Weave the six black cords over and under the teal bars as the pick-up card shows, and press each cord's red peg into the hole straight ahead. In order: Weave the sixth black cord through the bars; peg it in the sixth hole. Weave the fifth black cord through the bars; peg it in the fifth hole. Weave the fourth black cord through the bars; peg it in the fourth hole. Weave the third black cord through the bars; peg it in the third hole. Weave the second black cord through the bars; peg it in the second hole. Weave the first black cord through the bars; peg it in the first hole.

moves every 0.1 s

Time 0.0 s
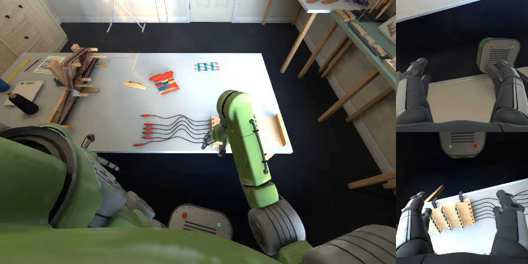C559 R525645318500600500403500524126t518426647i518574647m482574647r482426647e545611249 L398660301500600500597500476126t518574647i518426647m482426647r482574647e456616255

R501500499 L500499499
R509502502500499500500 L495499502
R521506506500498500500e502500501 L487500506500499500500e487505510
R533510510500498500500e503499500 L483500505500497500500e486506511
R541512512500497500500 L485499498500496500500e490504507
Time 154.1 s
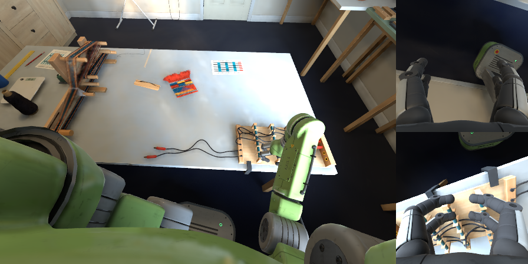C559 R578664312501600500405501531023t518480631i518520630m482519631r482481631e554625243 L382661277500600500599500514126t518574647i518426647m482426647r482574647e453622256

R438501506500467501500e490495492 Le500500500
R438501507500468502500
R438502507500469502500
R438501508500468501500
R436501508500467501500
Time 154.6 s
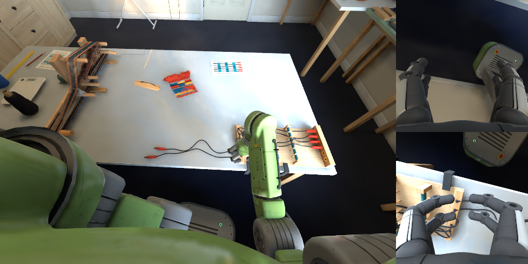C559 R545666316501600500403501474023t518480631i518520630m482519631r482481631e550624242 L382662277500600500599500514126t518574647i518426647m482426647r482574647e453622256

R435501509500467501500
R434501510500467501500
R434501511500466501500
R433501511500466502500
R433500512500467502500
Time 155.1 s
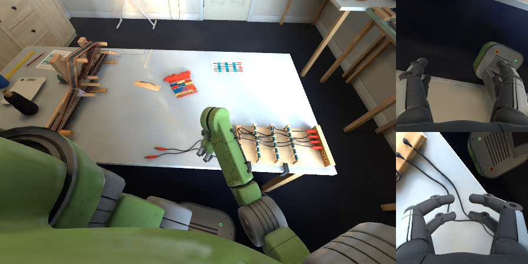C559 R511666322501600499435500424023t518480631i518520630m482519631r482481631e542622252 L383662277500600500599500514126t518574647i518426647m482426647r482574647e453622256

R434500512500467501500
R434501512500468502500
R434502511498471503500
R435503511495475503500
R439505510490483504500
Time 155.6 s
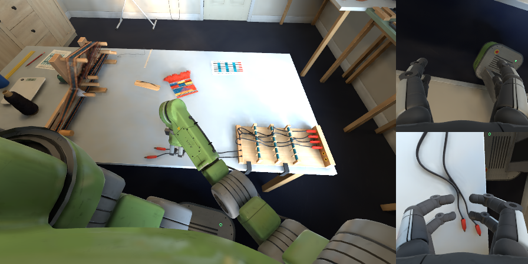C559 R478668328501600493481493402023t518480631i518520630m482519631r482481631e525616268 L383662277500600500599500514126t518574647i518426647m482426647r482574647e453622256

R446507508487491504500
R459506505487496504500
R473504503490499503500
R486502501495501503500
R495500499
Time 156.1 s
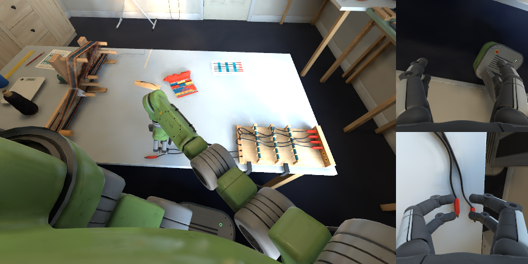C559 R462671329497597475486475404023t518480631i518520630m482519631r482481631e511605284 L383662277500600500599500514126t518574647i518426647m482426647r482574647e453622256

R500499499500500501500
hold
hold
R500500499
R500501499
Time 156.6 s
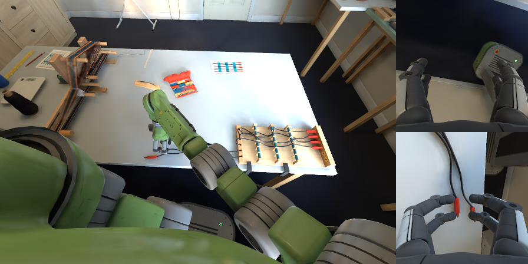C559 R461671330497597475486475404023t518480631i518520630m482519631r482481631e511605284 L383662277500600500599500514126t518574647i518426647m482426647r482574647e453622256

R501510500501500500500
R502518502502500501500
R502520502502500501500
R501516501502500500500
R501512500
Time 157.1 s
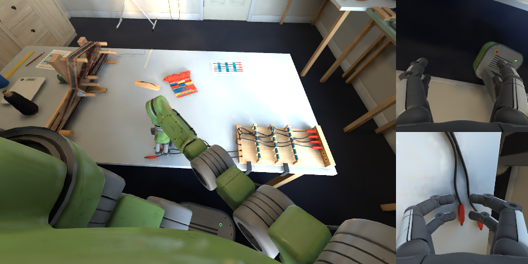C559 R462679331497597478486477404023t518480631i518520630m482519631r482481631e510607284 L383662277500600500599500514126t518574647i518426647m482426647r482574647e453622256

R501509499t500503500i500497500m500497500r500503500
R501506499t500502499i500498499m500498499r500502499
R501503499t500503499i500495498m500495498r500505498
Rt500503500i500497500m500497500r500503500
Rt500501500i500498500m500497500r500502500
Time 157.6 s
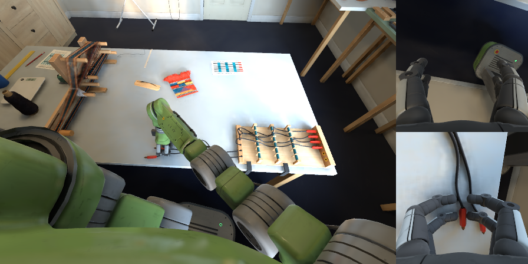C559 R462682331497598478486478403015t518484630i518516630m482515630r482485630e510608284 L383662277500600500599500514126t518574647i518426647m482426647r482574647e453622256

Rt500502499i500497499m500496499r500503499
Rt500503499i500495498m500495498r500505498
Rt500503499i500495498m500495498r500505498
Rt500503499i500496499m500496498r500505499
Rt500502499i500497499m500495498
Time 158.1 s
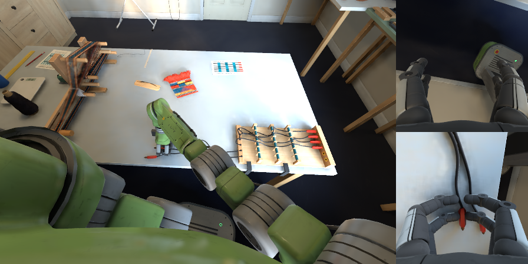C559 R462682331497598478486478403006t518488629i518510628m482513629r482488629e510608284 L383662277500600500599500514126t518574647i518426647m482426647r482574647e453622256

Rt500502500r500505499
Ri500498500
hold
Rt500502500i500498500m500493498r500506498
Ri500498500
hold
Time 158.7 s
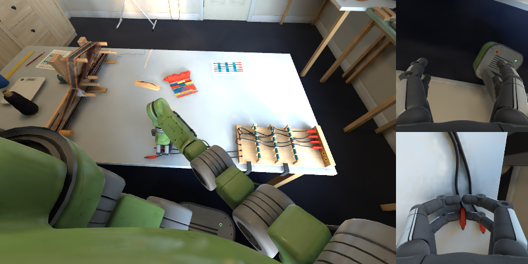C559 R462682331497598478486478403000t518491629i518507628m482513631r482488630e510608284 L383662277500600500599500514126t518574647i518426647m482426647r482574647e453622256

Rt500501500i500498500m500492497r500507498
Rt500501500
Rt500502500
Ri500499500m500491496r500507497
hold
Ri500498500r500508497
hold
Rt500501499
Rt500502499i500498499m500490496
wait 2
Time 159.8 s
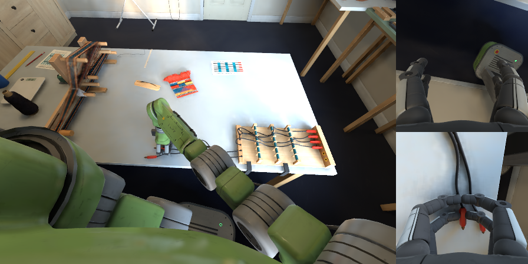C559 R462681331497598478486478403000t518493629i518506628m482512632r482489630e510608284 L383662277500600500599500514126t518574647i518426647m482426647r482574647e453622256

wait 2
Rt500499501i500501501m500494497r500505499
hold
R501496499m500493497r500505498
R501489498t500502498i500497498m500490495r500508496
R501479499501501500500t500503498
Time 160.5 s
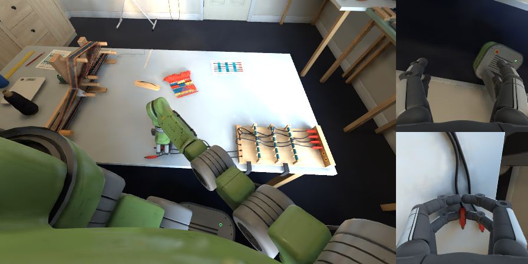C559 R462680331497598478486478403000t518492630i518507629m482512632r482489631e511608284 L383662277500600500599500514126t518574647i518426647m482426647r482574647e453622256

R502471499501502500500r500509496
R506473498503507499500
R511480498505514498500t500499501i500501501m500494497r500506498
R518488497508523496500
R524492497511532494500
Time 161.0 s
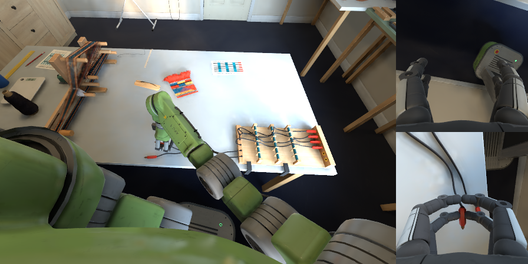C559 R466668331496599487467486407000t518492630i518507629m482512632r482489632e516611278 L383662277500600500599500514126t518574647i518426647m482426647r482574647e453622256

R528495497511538494500t500501499i500498499m500492496r500507496
R529496497508541495500t500503498i500497498m500490495r500509495
R530498498504542497500
R530499499501543499500t500502499
R530500499500543499500t500499501i500501501m500494497r500506497
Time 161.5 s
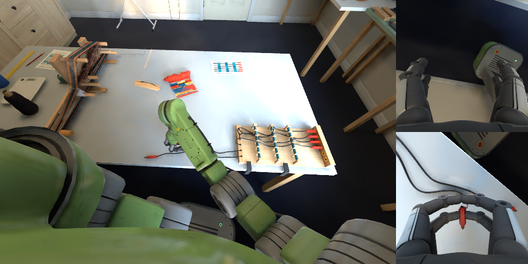C559 R481667330499600501412499453000t518493629i518506628m482512632r482489632e525621268 L383662277500600500599500514126t518574647i518426647m482426647r482574647e453622256

R531500498499543499500
R530499498499542500500
R530499498500543500500t500501499i500498499m500492496r500507496
R530499499500543500500t500502498i500496498m500490495r500509495
R530500499499543499500
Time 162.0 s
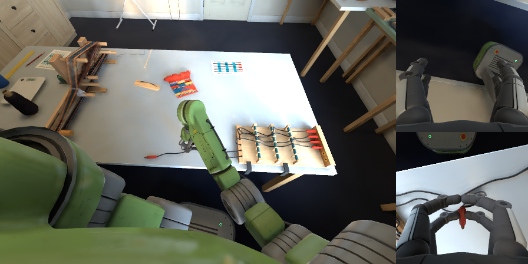C559 R496667330499600501404499529000t518492629i518506629m482512632r482489632e533626265 L383662277500600500599500514126t518574647i518426647m482426647r482574647e453622256

R529500499499542500500
R529499499500542500500t500500501i500501501m500494497r500506497
R530499500500543500500
R530499500500543499500i500501500
R531499500499543499500t500501499i500499499m500492496r500507496
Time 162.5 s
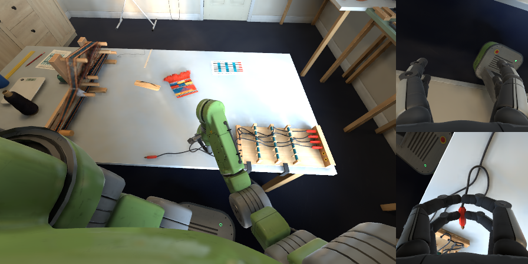C559 R512666330499600501452499588000t518492630i518507630m482512632r482489632e539630262 L383662277500600500599500514126t518574647i518426647m482426647r482574647e453622256

R533500499499542500500t500502498i500497498m500490495r500509495
R541500497500536500500
R551500495500525500500
R553498493500514504500t500499500i500501500m500494496r500506497
R547497493501505510500
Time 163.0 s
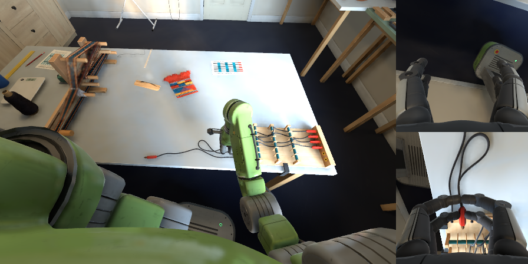C559 R534666328497600500505500600000t518493629i518506629m482512632r482489632e547632257 L383662277500600500599500514126t518574647i518426647m482426647r482574647e453622256

R538497495501500516500
R530497497501499520500t500501500i500498499m500492496r500507496
R523497498501499520500t500503499i500496498m500490495r500509495
R519498498501499518500
R513498499501499513500
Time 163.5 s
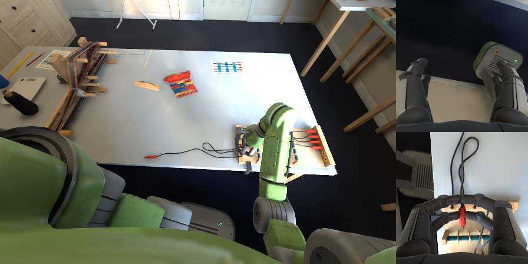C559 R548665327465593502505499600000t518493629i518506628m482512632r482489632e555633255 L382662277500600500599500514126t518574647i518426647m482426647r482574647e452622256

R507498499t500499501i500501501m500494497r500506497
R502499499500500502500
hold
Rt500501499i500498499m500492496r500507496
Rt500503498i500497498m500490495r500509495
hold
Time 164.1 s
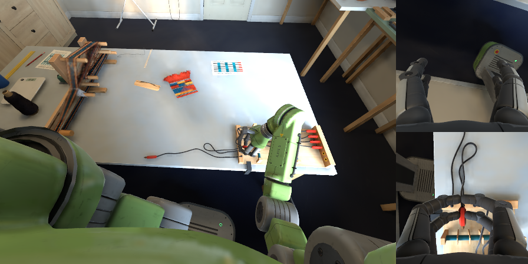C559 R550664327459591503505499600000t518493629i518506629m482512632r482489632e557633255 L382662277500600500599500514126t518574647i518426647m482426647r482574647e453622256

Rt500502499
R502501499500500501500t500499500i500501500m500494497r500506497
R507507500500500504500e503501501
R512513500500500507500e506501500
R515514499500500506500t500501499i500498499m500492496r500507496e507501500
R516511499t500502499i500496498m500490495r500509495
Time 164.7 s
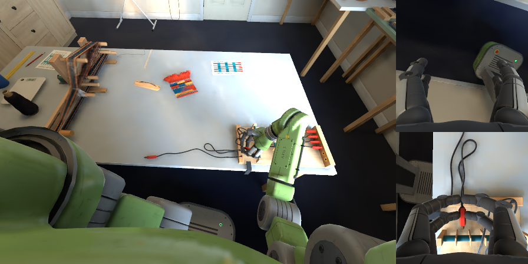C559 R554669327452588502505500600000t518492629i518507629m482512632r482489632e559633255 L382662277500600500599500514126t518574647i518426647m482426647r482574647e453622256

R514509499501500497500
R509510499500500492500
R506510499500500486500t500500501i500501501m500494497r500506497
R504509499499500483500
R502508499499500481500m500493497
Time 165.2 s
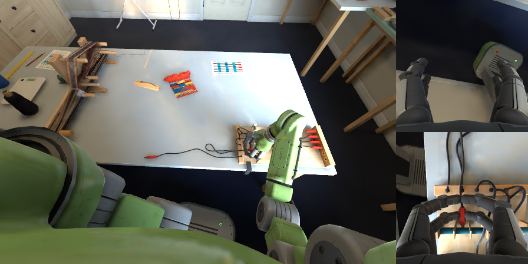C559 R559674327467595502505500600000t518492630i518507629m482512632r482489632e557634254 L382662277500600500599500514126t518574647i518426647m482426647r482574647e452622256

R502508499499501480500t500503498i500497498m500490495r500509495
R503509499499501480500i500496498
R504508499499501483500
R506505499500500488500
R508503498500500493500t500501500
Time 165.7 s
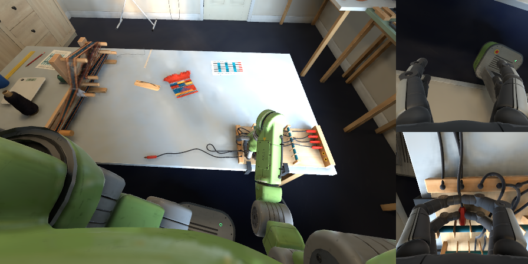C559 R562678327498600500505500600000t518493629i518506629m482512632r482489632e553635253 L383662277500600500599500514126t518574647i518426647m482426647r482574647e453622256

Rt500497501i500502500m500495496r500505497
Rt500491501i500509501m500502497r500497498
R502500500t500488503i500513502m500507499r500492499
Rt500490501m500508499r500492499
Ri500507501m500510501r500493500
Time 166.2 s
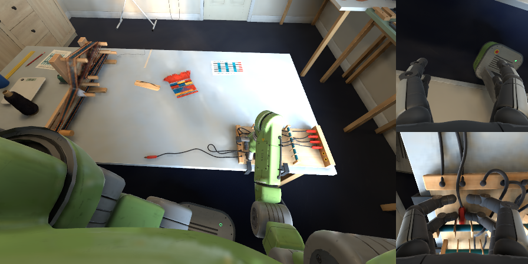C559 R563679326500600500505500600018t518482631i518516630m482513629r482483630e553635252 L383662277500600500599500514126t518574647i518426647m482426647r482574647e453622256

Rm500510501
Rm500510502r500497500
hold
Rm500508502r500501500
R501498501
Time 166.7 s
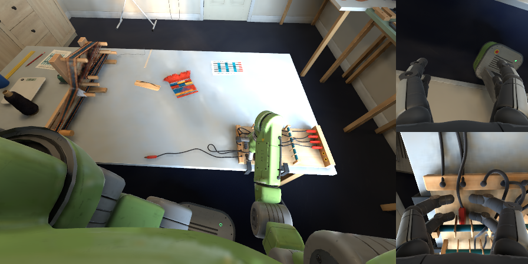C559 R563679326501600500505500600023t518480631i518519631m482521630r482479630e553635252 L383662277500600500599500514126t518574647i518426647m482426647r482574647e453622256

R497495501
R492491501m500502501
R490484500
R491479500m500496499
R498477500m500495499
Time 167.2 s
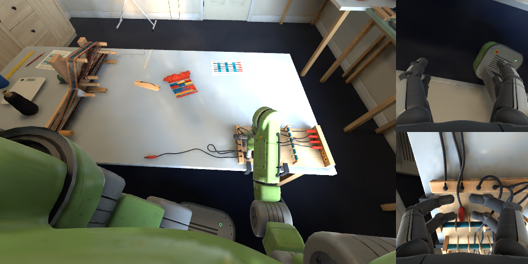C559 R559673327500600500506500600023t518480631i518519631m482524632r482480630e552633253 L382662277500600500599500514126t518574647i518426647m482426647r482574647e452622256

R507480499
R518487498
R527493498
R536498497m500499500
R542500497
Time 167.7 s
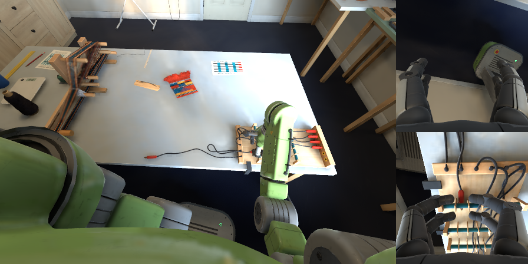C559 R570667326500600500506500600023t518480631i518519631m482520631r482480630e555630255 L382662277500600500599500514126t518574647i518426647m482426647r482574647e453622256

R537501497
R527501498
R515500499
R506500499
hold
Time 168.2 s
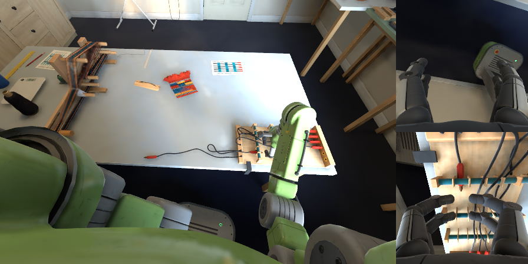C559 R582668325500600500506500600023t518480631i518519631m482520631r482480630e558629256 L382662277500600500599500514126t518574647i518426647m482426647r482574647e452622256

hold
R500501499
R499511499
R499521498501499500500
R499523498
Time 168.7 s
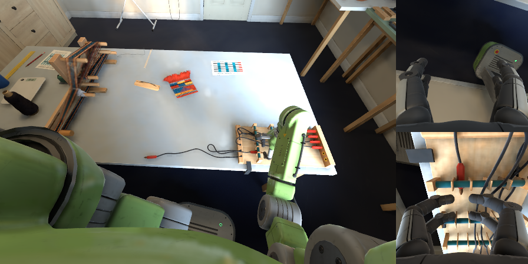C559 R581674325500600500505500600023t518480631i518519631m482520631r482480630e558632255 L382662277500600500599500514126t518574647i518426647m482426647r482574647e452622256

R499520499
R499515499
R499511499
R499506499
hold
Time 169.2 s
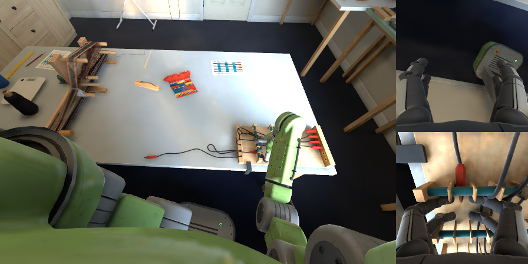C559 R581680325500600500505500600023t518480631i518519631m482520631r482480630e558635254 L382662277500600500599500514126t518574647i518426647m482426647r482574647e452622256

hold
Rt500503500i500497500m500497500r500503500
Rt500505500i500495500m500495500r500505500
Ri500495500m500495500
Rt500504500i500495500m500495500r500505500
Rt500503500i500495500m500495500r500505500
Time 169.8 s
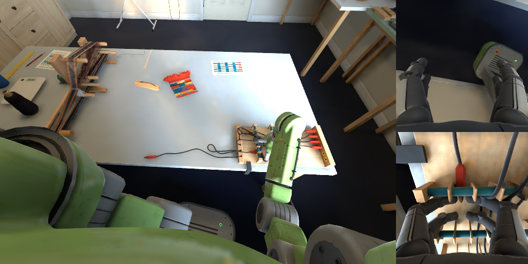C559 R581680325500600501505499600012t518486631i518514631m482514631r482486630e558635254 L382662277500600500599500514126t518574647i518426647m482426647r482574647e452622256

Rt500503500i500495500m500495500r500505500
Rt500503500i500495500m500495500r500505500
Rt500504500i500495500m500495500r500505500
Rt500504500i500495500m500495500r500505500
Rt500499500i500500499m500495500r500505500
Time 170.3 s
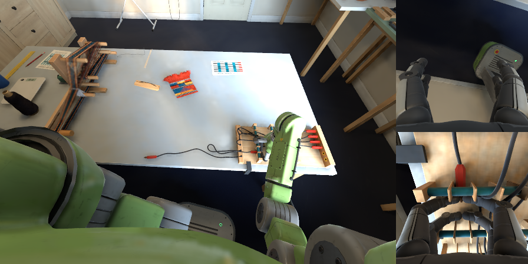C559 R581680325500600501505499600003t518490631i518509632m482507631r482493631e558635254 L382662277500600500599500514126t518574647i518426647m482426647r482574647e452622256

Ri500500499m500495500r500505500
Rm500494499r500505500
Rm500494499r500506499
Rt500503499i500498499m500496497r500504497
Rt500505498i500494497m500493495r500507495
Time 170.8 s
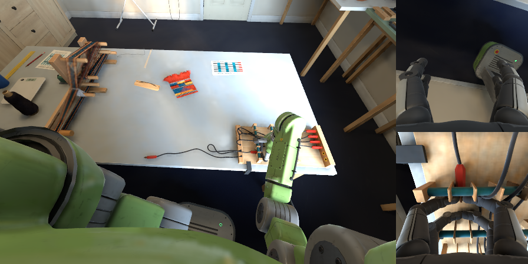C559 R581680325500600501505499600004t518489631i518509631m482506633r482494632e558635254 L382662277500600500599500514126t518574647i518426647m482426647r482574647e452622256

Rt500505498m500492494
hold
hold
R503495499500501497500r500507496
R506490499500501493500
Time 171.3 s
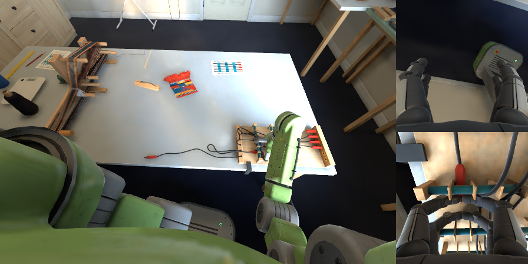C559 R582679325503600500506499600002t518490630i518508630m482505632r482494632e557635254 L382662277500600500599500514126t518574647i518426647m482426647r482574647e452622256

R506488499499501488500
R505489499499500484500t500504498i500493497m500491495r500508495
R503490499499500481500
R502490499499500480500
R503490499499500481500
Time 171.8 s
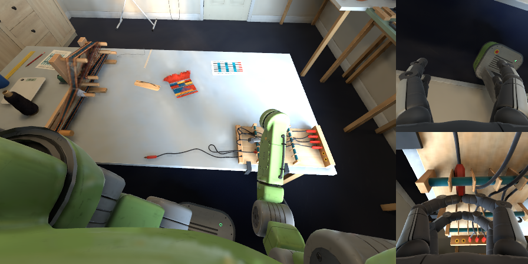C559 R585673325533594498506500600002t518490631i518508631m482505632r482494631e554634253 L382662277500600500599500514126t518574647i518426647m482426647r482574647e453622256

R506489500499500483500
R511487499499500487500
R516486499500499492500
R517490502499494501500
R515494506497487511500
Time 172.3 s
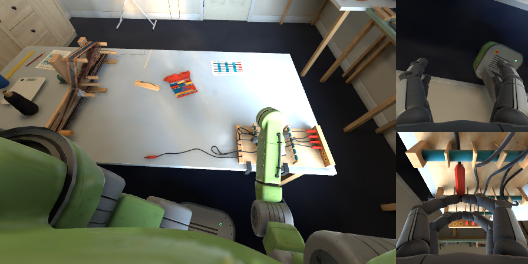C559 R592668326544590499500501600002t518490631i518508631m482505632r482494631e553634253 L382662277500600500599500514126t518574647i518426647m482426647r482574647e453622256

R514496510495479520500
R513497514494472526500
R512498518494467526500
R510498519494463522500
R506499518495459514500
